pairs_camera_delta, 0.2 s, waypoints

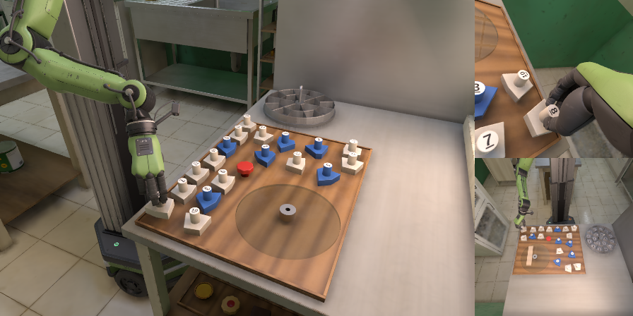R -178 83 757, 1 85 53, 25 52 -82, 15, tips 15 32 124, 24 63 125, 6 62 125, -10 40 62. Base. Camera 568, -1 -83 -56

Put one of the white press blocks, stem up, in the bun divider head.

position x=+1 y=-32 z=-25 rotation rx=-2.9 ry=+1.2 rz=+0.9 grip=-15 thumb thumb_x=+1 thumb_y=+16 thumb_z=-5 index index_x=-1 index_y=-9 index_z=-2 middle middle_x=+0 middle_y=-9 middle_z=-4 ring ring_x=+0 ring_y=+0 ring_z=-2 | base forward=+0 left=+0 turn_left=+0.0
